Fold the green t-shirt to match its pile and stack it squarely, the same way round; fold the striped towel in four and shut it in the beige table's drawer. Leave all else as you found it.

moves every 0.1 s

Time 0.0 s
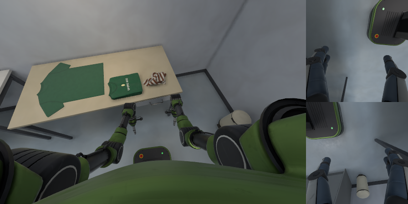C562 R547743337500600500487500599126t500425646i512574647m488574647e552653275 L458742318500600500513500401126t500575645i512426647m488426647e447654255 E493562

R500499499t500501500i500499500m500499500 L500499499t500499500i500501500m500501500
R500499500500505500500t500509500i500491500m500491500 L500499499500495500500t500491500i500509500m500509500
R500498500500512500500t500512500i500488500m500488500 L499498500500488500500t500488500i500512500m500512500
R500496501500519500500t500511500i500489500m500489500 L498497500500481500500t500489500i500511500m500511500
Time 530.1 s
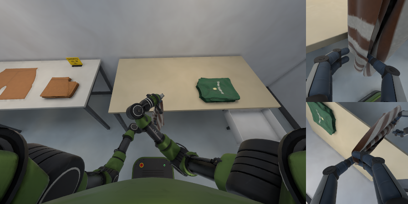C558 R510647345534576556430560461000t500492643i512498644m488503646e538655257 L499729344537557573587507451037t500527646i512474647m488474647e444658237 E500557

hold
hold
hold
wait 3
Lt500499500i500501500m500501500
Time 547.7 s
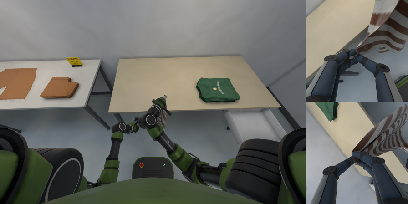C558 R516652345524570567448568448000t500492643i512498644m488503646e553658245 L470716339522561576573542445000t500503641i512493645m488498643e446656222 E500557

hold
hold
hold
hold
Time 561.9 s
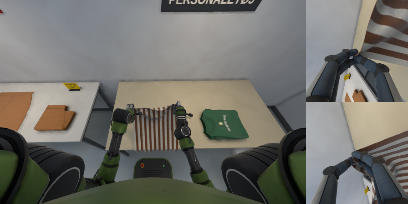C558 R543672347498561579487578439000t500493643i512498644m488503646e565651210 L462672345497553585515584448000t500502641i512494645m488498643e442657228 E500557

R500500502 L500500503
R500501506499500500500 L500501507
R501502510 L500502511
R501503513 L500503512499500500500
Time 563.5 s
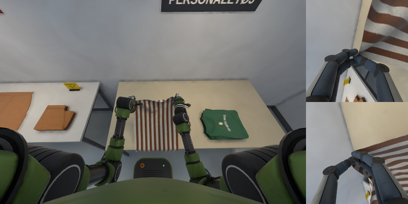C558 R544678368499567574487573433000t500493643i512498644m488503646e558657230 L462678365498556583514582445000t500502641i512494645m488498643e446658248 E500557

R502505522497500500500 L500505523
R502505523497500500500 L500505523499500500500
R502505523 L500505523499500500500
R501505523498500500500 L500505523498501500500
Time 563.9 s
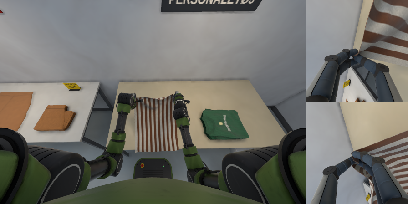C558 R545680376499569572487571431000t500493643i512498644m488503646e557658238 L462680373498557582514581444000t500502641i512494645m488498643e448657255 E500557

R501505523498500500500 L500506522
R501505523497500500500 L499505522
R502505522 L499505522499500500500
R502505522497500500500 L499505522
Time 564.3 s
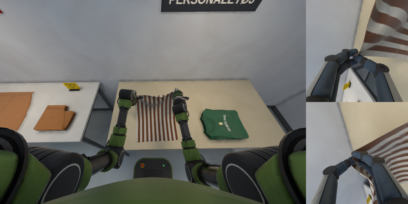C558 R545682384499571570487569429000t500493643i512498644m488503646e555658246 L461682381499559581514580442000t500502641i512494645m488498643e448656263 E500557

R502505521 L500505522499500500500
R501504521498501500500 L500505521
R501505520498501500500 L500505520499500500500
R501504520 L499504520499500499500
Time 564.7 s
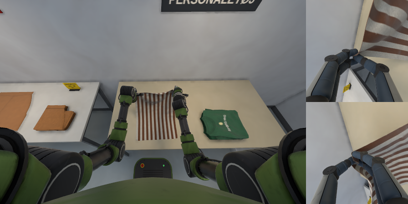C558 R546684391499573568486567427000t500493643i512498644m488503646e554657254 L461684389499559580514580441000t500502641i512494645m488498643e449654270 E500557

R501504519498500500500 L499504519
R501503518498500500500 L500504518499500500500
R502504517498500500500 L500504517499501500500
R502503516498500499500 L500504516
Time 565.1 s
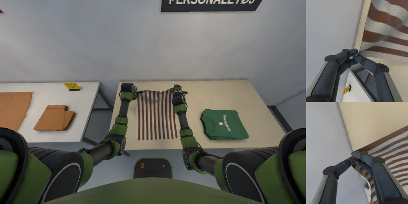C558 R546685397499575566486566426000t500493643i512498644m488503646e554656261 L461686395499561580514579440000t500502641i512494645m488498643e450651276 E500557

R502503515 L500503515499500500500
R501502514498500500500 L500503513499500500500
R501502512 L500502512
R501502510 L500502510
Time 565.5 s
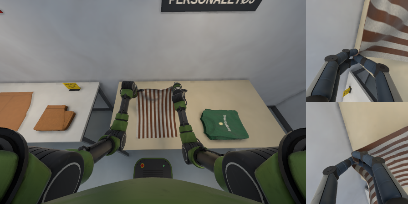C558 R547687402500576565486564424000t500493643i512498644m488503646e553655267 L461687400499561579514578439000t500502641i512494645m488498643e450649281 E500557

R500501506 L500501507
hold
hold
hold
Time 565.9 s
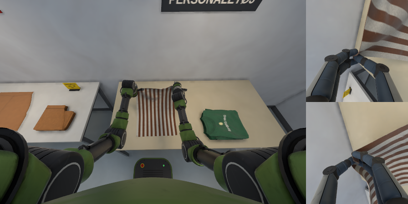C558 R547687404500576564486564424000t500493643i512498644m488503646e553654268 L461688402499562579514578439000t500502641i512494645m488498643e450648283 E500557

hold
hold
hold
hold
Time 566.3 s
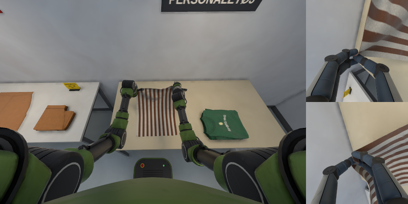C558 R547687404499576564486564424000t500493643i512498644m488503646e553654268 L461688402499561579514578439000t500502641i512494645m488498643e450648283 E500557

R500499498
hold
hold
hold
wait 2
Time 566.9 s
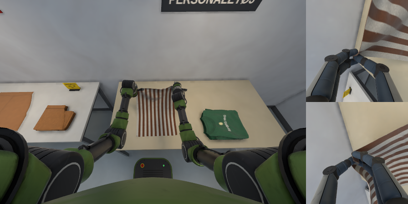C558 R547687404499576564486564424000t500493643i512498644m488503646e553654268 L461687402499561579514578439000t500502641i512494645m488498643e450648283 E500557

R500501495499500499500 L500500495
R500502492 L499501491
R500503488 L499502487
R499503486499500500500 L499502484
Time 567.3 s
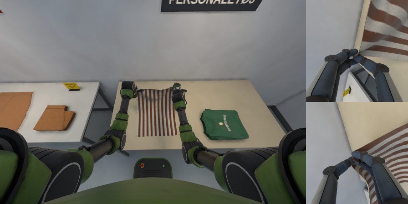C558 R547688402500577564487563424000t500493643i512498644m488503646e553655266 L461688399499562579514578439000t500502641i512494645m488498643e450649281 E500557

R499503484 L499502483
R499504483 L500503483
R500504483 L500504482
R500505482499500500500 L500504481
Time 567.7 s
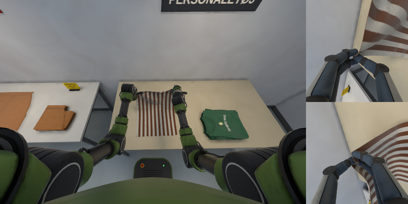C558 R547690397500578563487563423000t500493643i512498644m488503646e554656262 L461689394499561579514578439000t500501641i512494645m488498643e449651276 E500557

R500505481 L499505480
R499505480 L499504479
R499505479499500500500 L499505478
R499505478 L500504477
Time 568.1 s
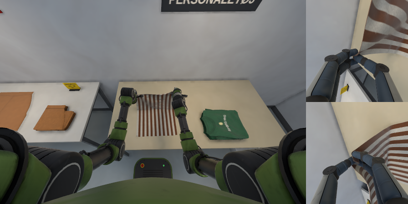C558 R546692390500578562487562422000t500493643i512498644m488503646e554657257 L461691388499562579514578439000t500501641i512494645m488498643e449654270 E500557

R500506477499500500500 L500505477
R500506477499500500500 L500505476
R501506476 L500505475
R501506476499500500500 L500506474
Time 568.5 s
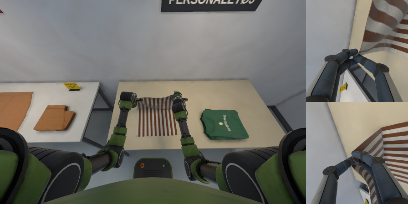C558 R547694383500579561487561422000t500493643i512498644m488503646e555658250 L461693380499561579514578439000t500501641i512494645m488498643e448656262 E500557

R501506475 L500507474
R501507475499500500500 L501507474
R501508475499500500500 L501508474501500500500
R501509475 L501508474
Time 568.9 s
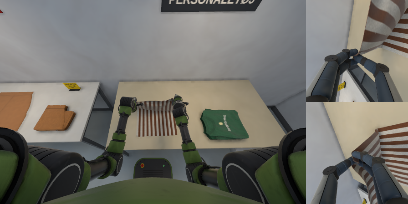C558 R547696375500580561486560421000t500493643i512498644m488503646e556658243 L461696372499561579514578439000t500501641i512494645m488498643e447657254 E500557

R501510475499500500500 L501509474
R500511476499500500500 L501511474
R501513476498500500500 L501513475
R501514477 L501514475
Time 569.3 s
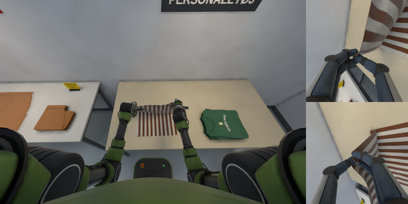C558 R547700368500581559486559420000t500493643i512498644m488503646e557658236 L462699364499561579514579440000t500501641i512494645m488498643e446658246 E500557

R501515477 L501515476
R500516478499500500500 L501516476
R500517478 L500517477
R500518479 L500518478498500500500
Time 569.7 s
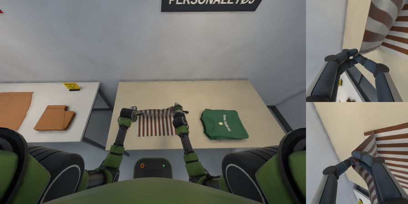C558 R548706361500581558486558420000t500493643i512498644m488503646e558657230 L462705356499561579514579440000t500501641i512494645m488498643e445658238 E500557

R500519479 L500518478
R501520479 L501519479497500500500
R501520480501500500500 L501520479497500500500
R501520480 L501520480497500500500
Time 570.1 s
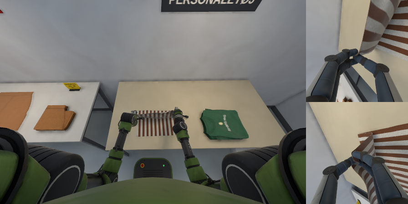C558 R548712354500581559486558420000t500493643i512498644m488503646e559656225 L462712350499564577514576437000t500501641i512494645m488498643e444658234 E500557

R500520481 L500520480497500499500
R500520481 L500519481497500499500
R500519481 L500519481496500500500
R500519482501500500500 L500519481
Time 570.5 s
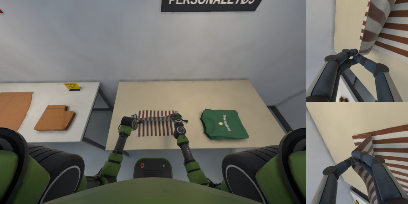C558 R548719348500581559486559420000t500493643i512498644m488503646e560656221 L462718344499566575515574434000t500501641i512494645m488498643e443657230 E500557

R500518483 L501519482497500500500
R500518483 L501519482497500500500
R501518483 L501519483497500500500
R501518484 L501518484497500500500
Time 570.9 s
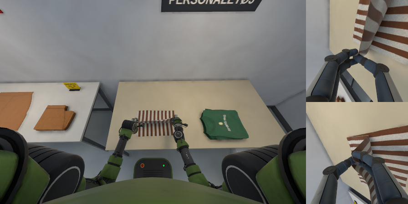C558 R548725343500580560486559421000t500493643i512498644m488503646e560655219 L462725338499569573514572432000t500501641i512494645m488498643e442657227 E500557

R501517485 L500518484
R500517485 L500517485497500500500
R500517485501500500500 L500516485
R501516486 L500516486497500500500
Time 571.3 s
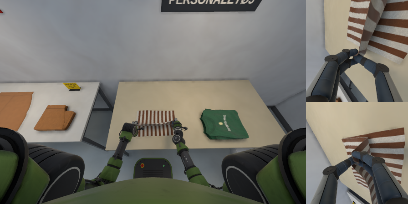C558 R548731338500580560486560421000t500493643i512498644m488503646e561654218 L463731333499571571514570430000t500501641i512494645m488498643e442656226 E500557

R501516486 L500516486
R501515487 L501515487498500500500
R500514488 L501514488498501500500
R500513489 L501513489498501500500
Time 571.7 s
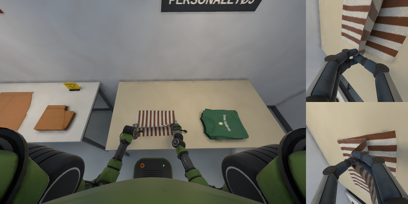C558 R549736334500580561486560421000t500493643i512498644m488503646e562654217 L463736329499573569514568428000t500501641i512494645m488498643e441656224 E500557

R500512490 L500512489498500500500
R500512490 L500512489498500500500
R500510491501500500500 L500511490498500500500
R500509491 L500510492
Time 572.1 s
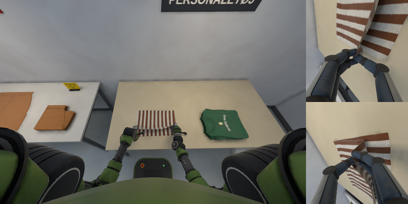C558 R549740331500579561486560421000t500493643i512498644m488503646e562654217 L463740326500574567514567427000t500501641i512494645m488498643e441656224 E500557

R501506494 L500507494
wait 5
R500500500
hold
L499500500
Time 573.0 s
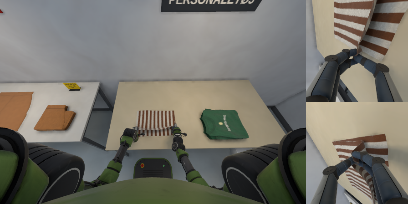C558 R549741330500579561486561422000t500493643i512498644m488503646e562654217 L463741325500574567514566426000t500501641i512494645m488498643e441656223 E500557

hold
hold
hold
R500497503 L500497502
R501495508 L501494506501500499500
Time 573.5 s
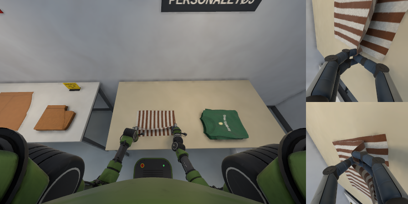C558 R549741331500579561486561422000t500493643i512498644m488503646e562654217 L463741326500574567514566426000t500501641i512494645m488498643e441656224 E500557

R501491514 L501490511
R501489517 L502487515
R501486521 L502485519502500500500
R501484524 L502483522
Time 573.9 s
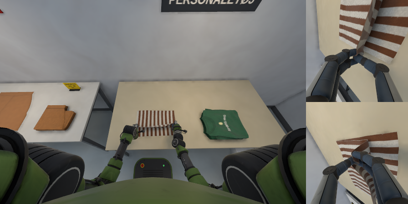C558 R549738337500579561486561422000t500493643i512498644m488503646e561655219 L463737331500573568515567427000t500501641i512494645m488498643e442656226 E500557

R501482528 L502481524503499500500
R501481529 L502478526
R501478532 L502476528503500500500
R502476534 L502475529503500500500
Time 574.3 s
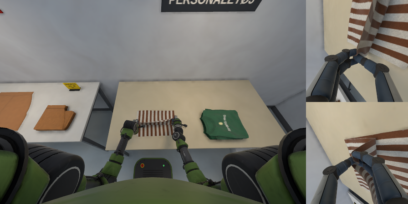C558 R549731347500579561486561422000t500493643i512498644m488503646e559656224 L464730340500571570515569429000t500501641i512494645m488498643e443657230 E500557

R502475535 L501474531503500500500
R501473535 L501473531503500500500
R501472535 L501472532504500500500
R500471535 L501471532504500500500
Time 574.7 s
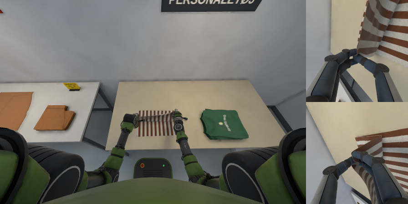C558 R550723359500579561486560422000t500493643i512498644m488503646e557657230 L464721350500569573515572432000t500501641i512494645m488498643e444658237 E500557

R500470535 L501471532504500500500
R500470533 L500471531503500500500
R500469532 L500471530503500500500
R499469531 L499471530503500500500
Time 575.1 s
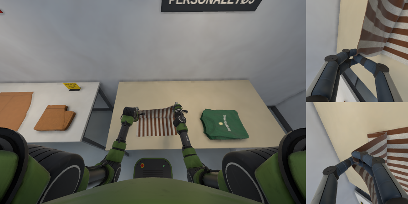C558 R550713370500579561486561422000t500493643i512498644m488503646e556658238 L464712361500566575515574435000t500501641i512494645m488498643e446658244 E500557

R499471529 L499473528504500500500
R499472528 L499474526
R499474526 L499476524503500500500
R500476523 L499477522503500500500
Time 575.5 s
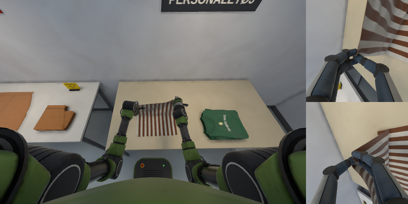C558 R550704380500579561486561422000t500493643i512498644m488503646e556658245 L464703370500564577515576437000t500501641i512494645m488498643e447657251 E500557

R500478520 L499480520
R500480518 L499482517502500500500
R499484514 L499485514
R499487511 L500488510
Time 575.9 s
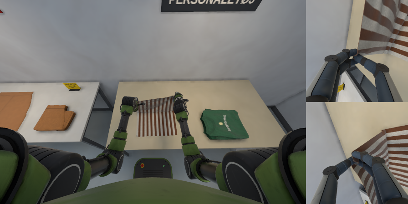C558 R549698386500579561486561422000t500493643i512498644m488503646e555657251 L464698376500562578515578439000t500501641i512494645m488498643e448657257 E500557

R499492503 L500493504
R500497496 L500498496
R500500490 L500501490
R501502486 L501503486
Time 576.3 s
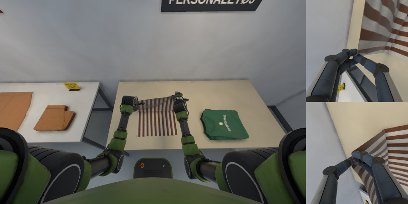C558 R549697385500579561486561422000t500493643i512498644m488503646e555657251 L464697375500562579515578439000t500501641i512494645m488498643e448657257 E500557

R501504483 L501504483
R501505482 L501505482
R500507480 L500506480
R500508478 L500508478
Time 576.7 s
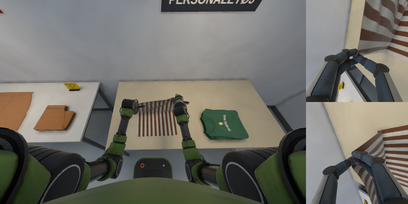C558 R550699379500579561486561422000t500493643i512498644m488503646e555658246 L464699369500562579515578439000t500501641i512494645m488498643e447657252 E500557

R500510477 L500510477499500500500
R501512476 L501512476
R501514475 L501514475498500500500
R501516475 L501516474498500500500
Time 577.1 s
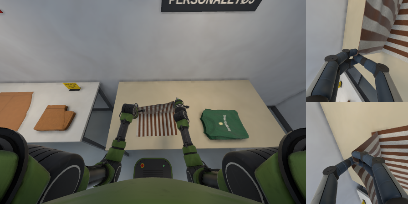C558 R550703372500579561486561422000t500493643i512498644m488503646e556658239 L464703362500563578515577438000t500501641i512494645m488498643e446658245 E500557

R501518474 L501517474498500500500
R501519475 L501519475498500500500
R501521474 L501521475497500500500
R501523475 L501522475497500500500
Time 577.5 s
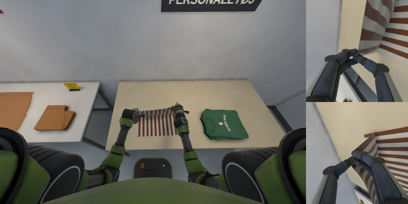C558 R550710364500579561486561422000t500493643i512498644m488503646e557657233 L465710354500565576515575435000t500501641i512494645m488498643e445658239 E500557

R500524475 L501523476497500500500
R500524476 L501523476497500500500
R500524476 L501524476497500500500
R501525477 L501524477497500500500
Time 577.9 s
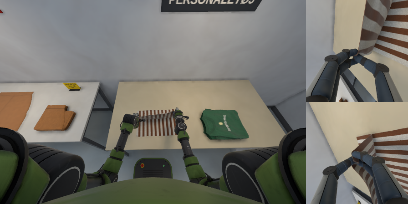C558 R551718356500579561486561422000t500493643i512498644m488503646e558657227 L465718346500568573515573433000t500501641i512494645m488498643e444658234 E500557

R501525477 L500525477497500500500
R501524478 L500524479497500500500
R500524479 L500524479497500500500
R500523480 L501523480
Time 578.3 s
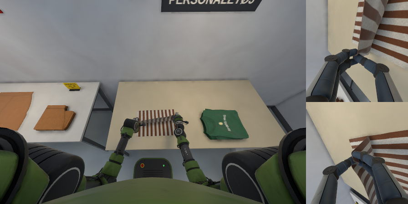C558 R551726349500579561486561422000t500493643i512498644m488503646e558656224 L465726339500570571515570431000t500501641i512494645m488498643e443657230 E500557

R500523481 L501522480498500500500
R501521482 L501521481497500500500
R501521482 L500520482
R501519483 L500519484497500500500
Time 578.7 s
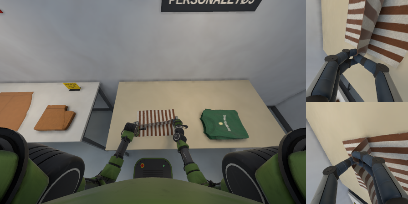C558 R551734343500579561486561422000t500493643i512498644m488503646e559656222 L465733333500572569515568429000t500501641i512494645m488498643e442657228 E500557

R501518485 L501518485
R501516486 L501516486498500500500
R500515488 L501514488
R500512489 L500512489498500500500
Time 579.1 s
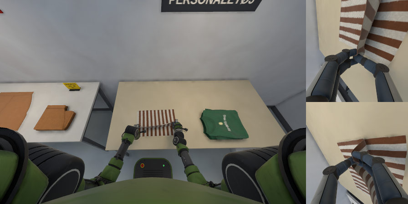C558 R551739339500579561486561422000t500493643i512498644m488503646e559656222 L466739329499574568515567427000t500501641i512494645m488498643e441657227 E500557

R500510491 L500510491
R500508493 L500508492
R500505495
hold
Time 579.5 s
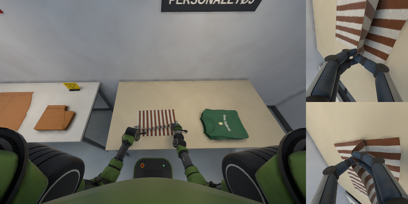C558 R551742337500579561486561422000t500493643i512498644m488503646e559656222 L466742327499574567515566426000t500501641i512494645m488498643e441656226 E500557

R500500499
hold
hold
hold
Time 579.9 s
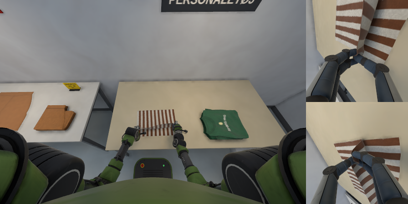C558 R551742337500579561486561422000t500493643i512498644m488503646e559656221 L466742327499574567515566426000t500501641i512494645m488498643e441656226 E500557

hold
hold
hold
hold
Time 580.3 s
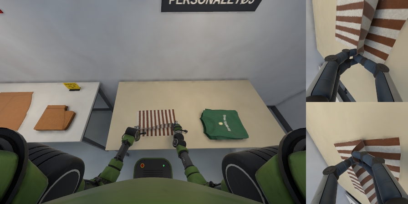C558 R551742337500579561486561422000t500493643i512498644m488503646e559656222 L466742327499574567515566426000t500501641i512494645m488498643e441656226 E500557

hold
hold
R500502496 L500502497499500500500
R501504492 L500505494498500500500
R501507488499500499500 L500507491497501500500
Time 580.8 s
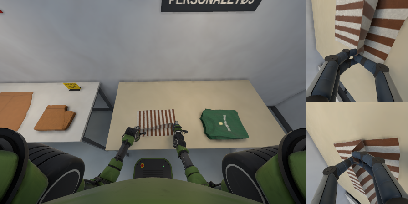C558 R551742336500579561486561422000t500493643i512498644m488503646e559655221 L466742326499575566515565426000t500501641i512494645m488498643e441656226 E500557

R501508486 L500509489497501500500
R500510484498500500500 L500510488497500500500
R500511483 L500512487497500500500
R501512483498500500500 L501512487497500500500
